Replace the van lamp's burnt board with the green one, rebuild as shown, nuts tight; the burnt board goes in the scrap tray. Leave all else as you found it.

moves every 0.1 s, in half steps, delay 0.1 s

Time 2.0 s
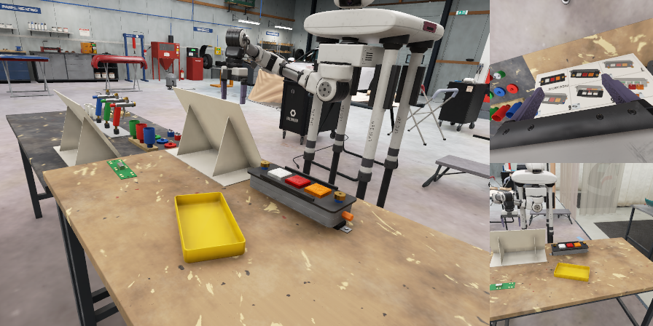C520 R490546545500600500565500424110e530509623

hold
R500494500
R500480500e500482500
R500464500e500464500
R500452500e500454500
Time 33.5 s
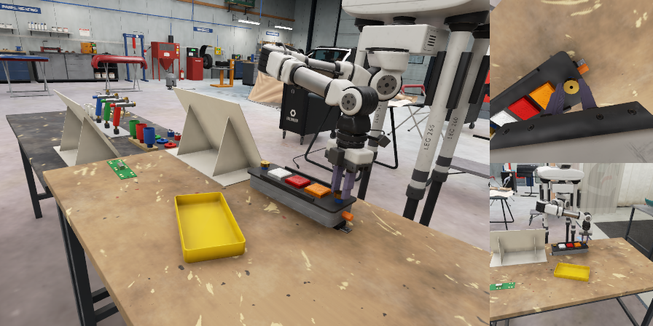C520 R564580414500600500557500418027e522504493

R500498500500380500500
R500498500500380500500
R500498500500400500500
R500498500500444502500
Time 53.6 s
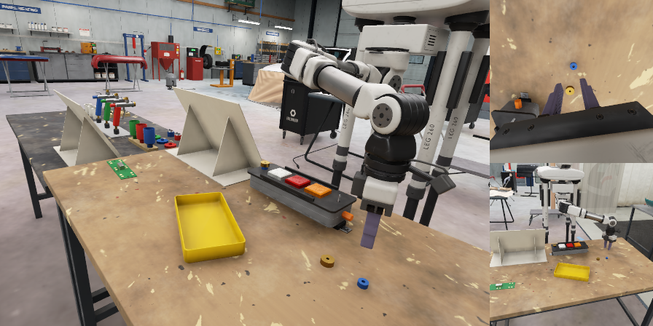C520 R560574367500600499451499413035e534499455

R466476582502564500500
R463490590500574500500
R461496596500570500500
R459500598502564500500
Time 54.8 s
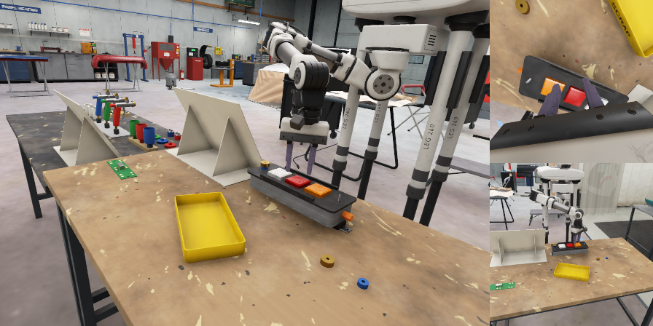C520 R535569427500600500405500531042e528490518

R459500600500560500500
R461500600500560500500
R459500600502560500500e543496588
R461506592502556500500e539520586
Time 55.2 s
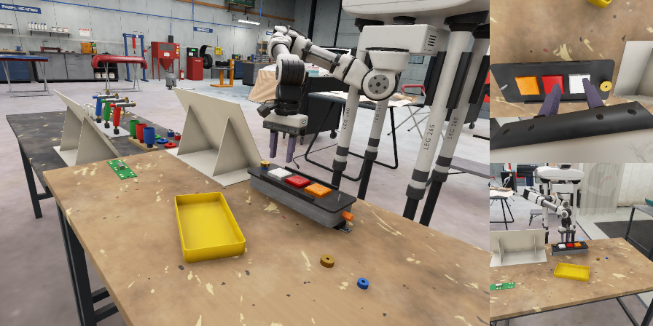C520 R527569448500600499428500569042e536488539

R468516578500550500500e532532570
R477524555500536500500
R488532529500518500500
R495530510
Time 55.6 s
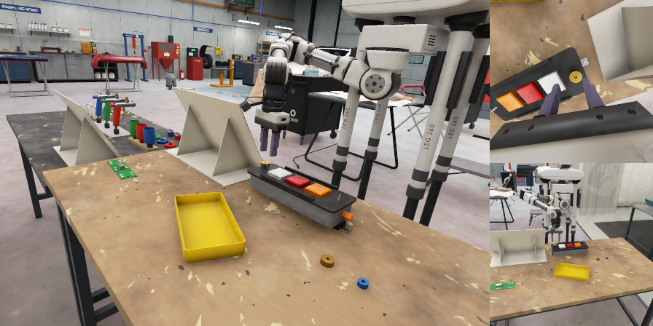C520 R520572463500600500453500588042e541493549

hold
hold
hold
hold
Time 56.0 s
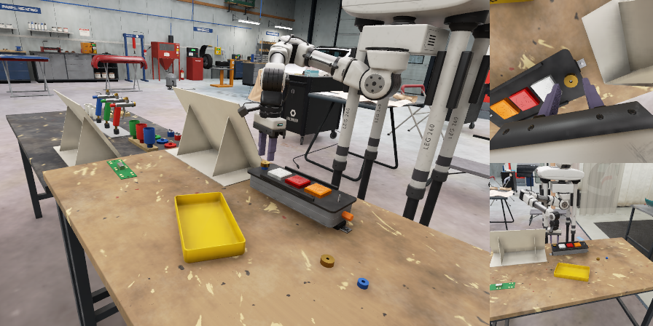C520 R520575464500600500454500589042e541494549

hold
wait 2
R500512500500502500500
R498524498
R498528498500502500500
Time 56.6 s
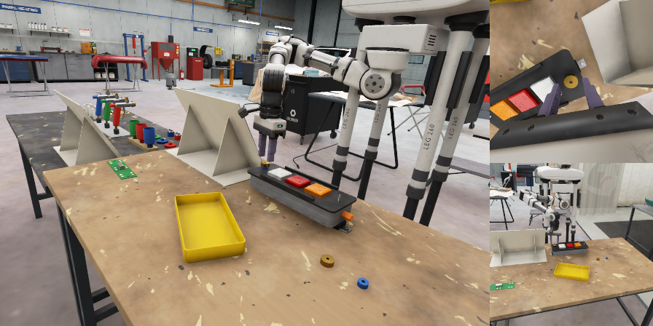C520 R520578463500600500454500589042e540495549

R500524500500502500478
R500514500
hold
hold
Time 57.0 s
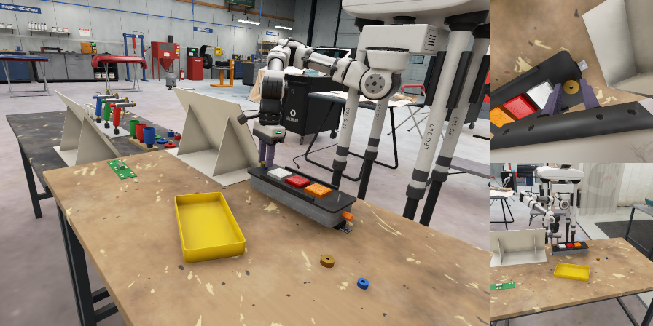C520 R520581463500600500455500589028e540497548

hold
hold
R500500500502492500492
R500500500502452500500
R500500500500408500500
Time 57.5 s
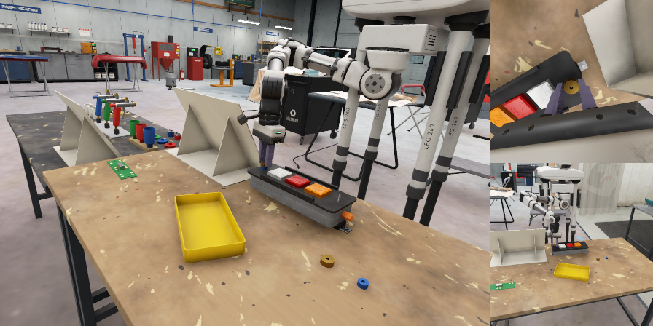C520 R520581463500600500450500587027e540497548

R500500500500388500500
R500500500500384500500
R500500500500384500500
R500500500500384500500
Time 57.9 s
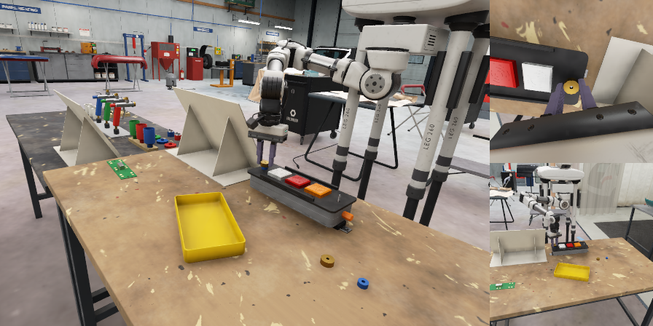C520 R520581463500600500403500524027e539499549

R500500500500384502500
R500498500500382502500e500514504
R500498500500382500500
R500498500500384500500
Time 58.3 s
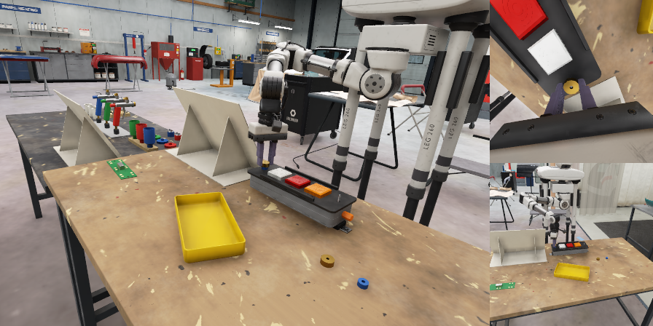C520 R520581463500600500419500442027e539501550

R500498500500384500500
R500498500500384500500
R500498500500382502500
R500498500500382502500
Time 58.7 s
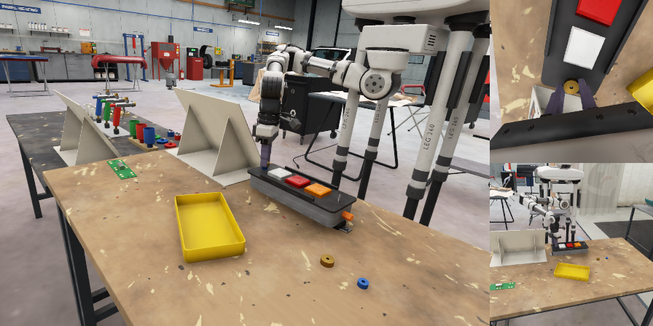C520 R520581463500600500490500401027e539502550

R500498500500384500500
R500498500502384500500
R500498500502384500500
R500498500500390500500
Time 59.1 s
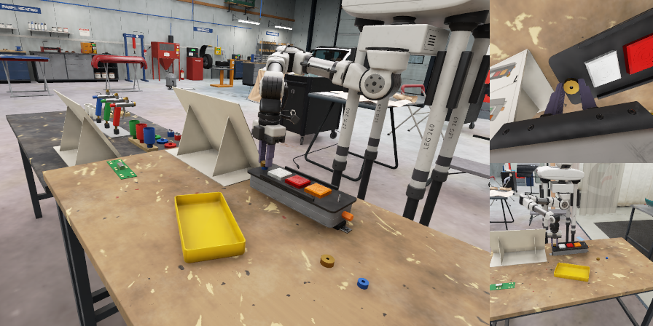C520 R520581463500600500569500427027e539503550

R500498500500430500500
R500498500500474500500
hold
hold
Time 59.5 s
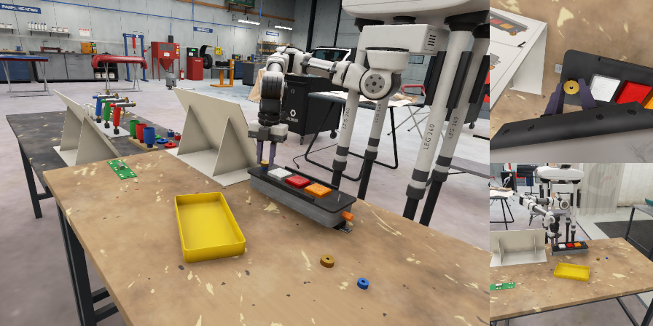C520 R520581463500600500592500461027e539503550

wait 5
R500498500500500500510
R500498500500500500509
hold
R500498500
R500500500500524500500e500506502
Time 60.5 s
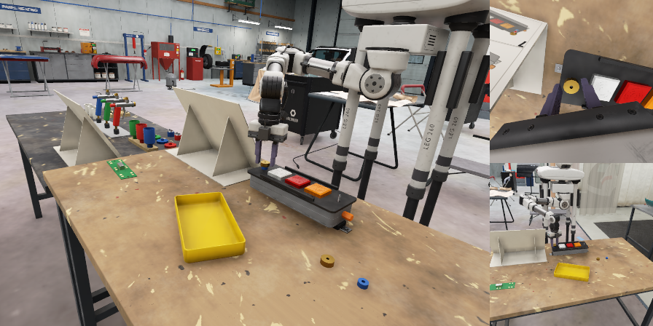C520 R520581463500600500592500461036e539503550

R500500500500568500500
R500500500500598500500
R500500500500608500500
R500500500500610500500
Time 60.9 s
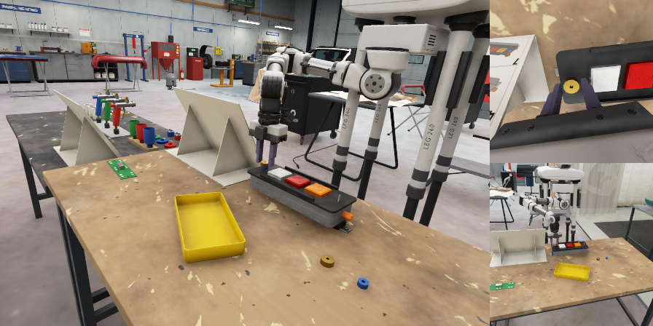C520 R520580463500600500561500421036e539503550

R500500500500612500500
R500500500500612500500
R500500500500612500500
R500500500500610500500
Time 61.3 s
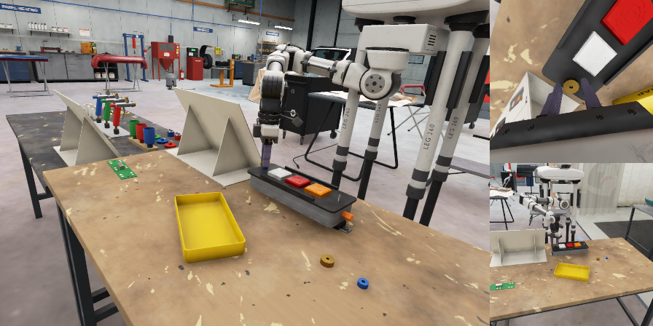C520 R520580463500600500484500401036e539501549

R500500500498610500500e502500502
R500500500498612500500
R500500500500612500500
R500500500500610500500
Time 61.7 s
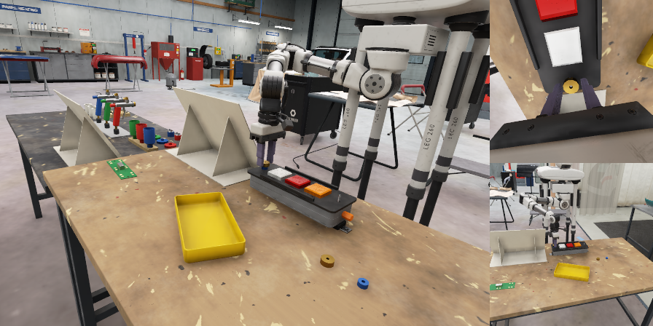C520 R520580463500600500417500444036e539500549

R500500500500610500500
R500500500500610500500
R500500500498612500500
R500500500498612500500
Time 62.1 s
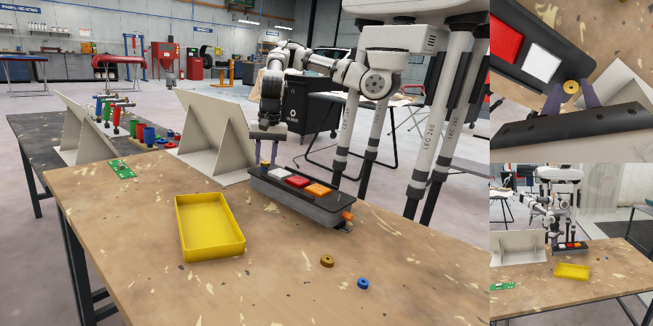C520 R520581463500600500402500522036e540498549

R500500500500610500500
R500500500500586500485e500498500
R500500500500544500500
hold
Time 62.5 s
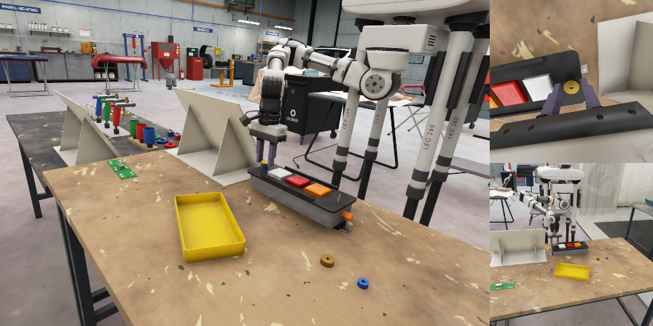C520 R520581463500600500438500579036e540497548

hold
hold
hold
hold
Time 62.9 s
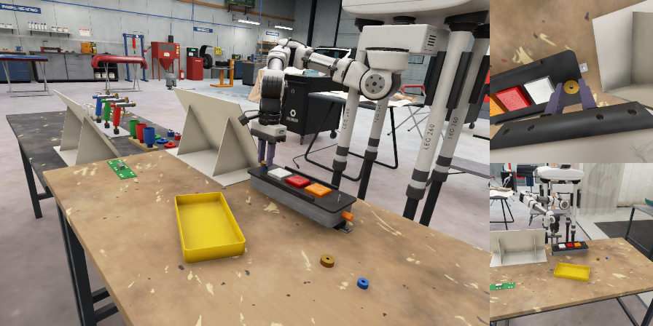C520 R520581463500600500440500580027e540497548

R500500500500500500493
R500500500500476500504
R500500500500432500500
R500500500500400500500
R500500500500390500500
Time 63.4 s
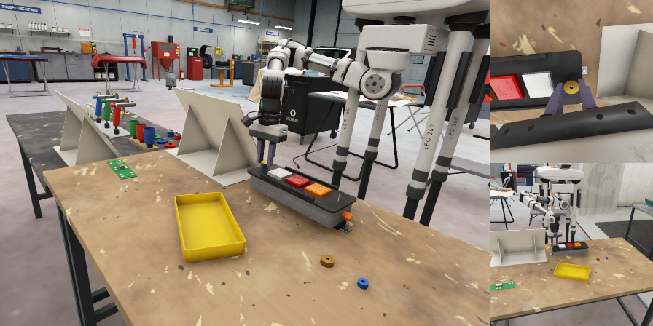C520 R520581463500600500412500548027e540498549

R500500500500390500500
R500500500500390502500
R500500500500390502500
R498500500500388502500
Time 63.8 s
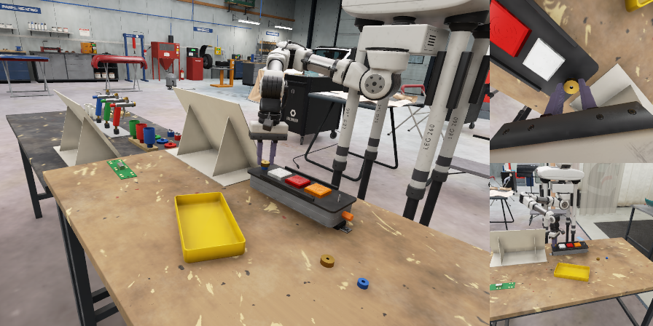C520 R520580463500600500405500470027e540500549

R498500500502388500500
R498500500502388502500
R498500500500390502500e500512504
R498500500500390500500
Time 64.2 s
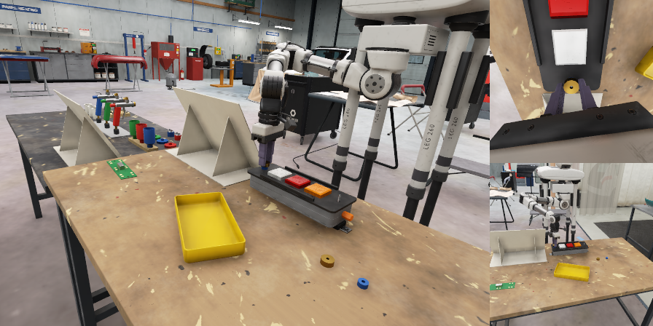C520 R520580463500600500457500410027e539501549

R498500500500388500500
R498500500500388500500
R498500500500390500500
R498500500500390500500
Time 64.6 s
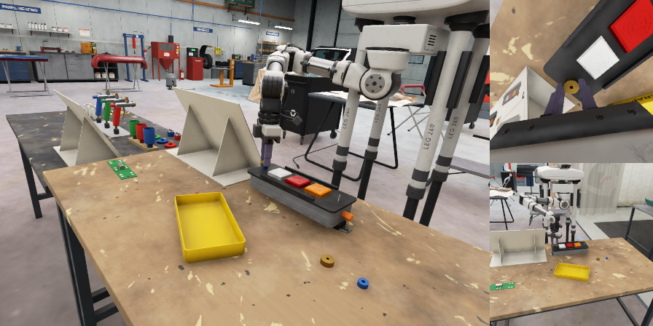C520 R520580463500600500536500407027e539503550

R498500500500388500500
R498498500500388502500
R498498500500414502500
R498500500500458500500
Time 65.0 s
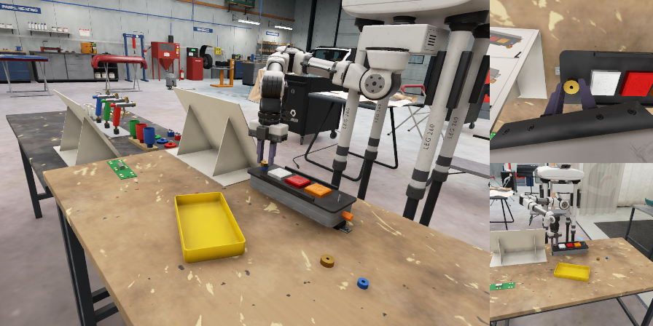C520 R520580463500600500590500457027e540503550

R498500498500488500500
hold
hold
R500500500
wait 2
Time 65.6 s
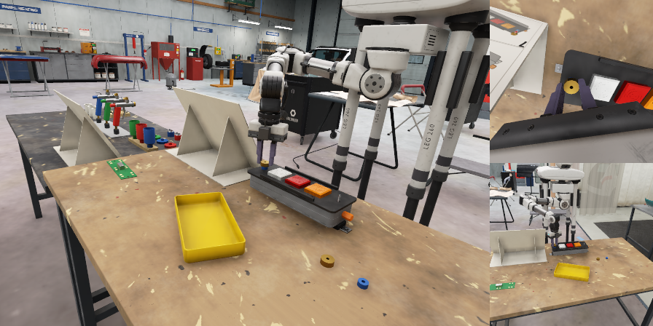C520 R520580463500600500592500462027e539503550

R500500500500500500500
R500500500500500500510
R500500500500500500509
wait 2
R500500500500518500500
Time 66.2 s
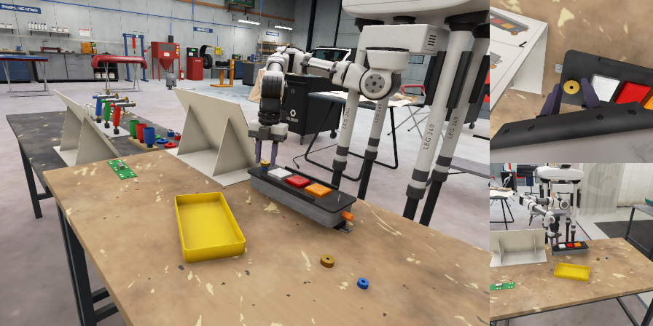C520 R520580463500600500592500462036e539503550

R498500498500560500500
R498500498500594500500
R500500500500608500500
R500500500500610500500
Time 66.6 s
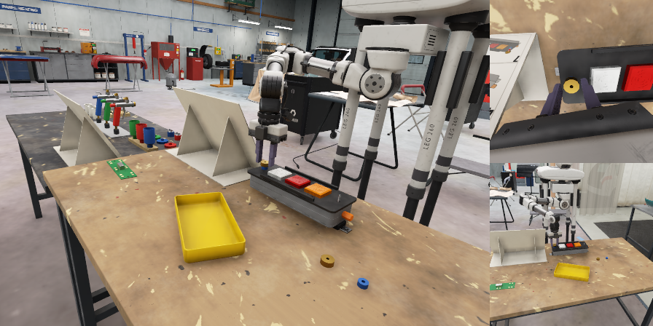C520 R520580463500600500564500423036e539502550

R500500500500612500500
R500500500500612500500
R500500500500610500500
R500500500498610500500e502498502
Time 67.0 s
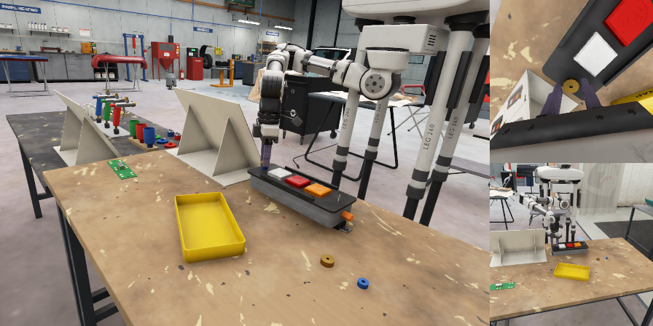C520 R520580463500600500488500401036e539500549

R500500500498612500500
R500500500500612500500
R500500500500610500500
R500500500500610500500
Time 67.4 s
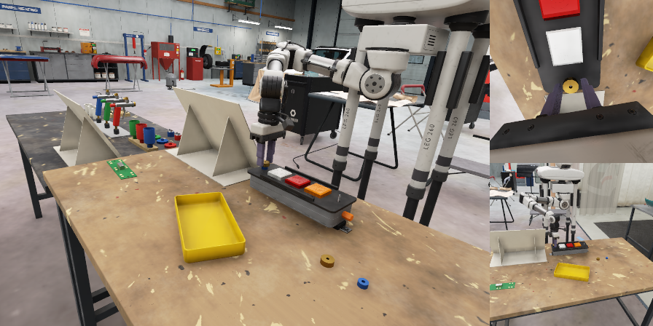C520 R520580463500600500419500441036e539499549

R500500500500612500500
R500500500498612500500
R500500500498610500500
R500498500500610500500
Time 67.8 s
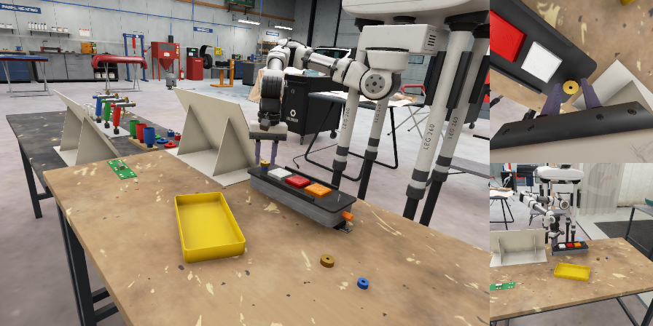C520 R520580463500600500402500518036e540497548

R500500500500610500500e500494498
R500500500500594500485
R502500500500554500500
hold
